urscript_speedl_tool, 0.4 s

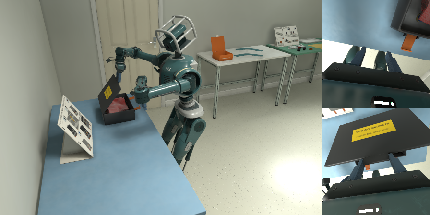R -344 658 1772, -17 98 -6, -32 0 95, 70. L -150 822 1618, 0 100 0, -31 0 95, 57. Base. Camera 945, -1 46 89, 100 3 0

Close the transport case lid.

speedl(in_tool([-0.161, 0.002, 0.147, 0.00, -0.18, 0.00]), a=5) # right
rq_move(102) # right
speedl(in_tool([0.000, 0.000, 0.000, 0.00, 0.00, 0.00]), a=5) # left
rq_move(122) # left
set_base([0.000, 0.000, 0.000])
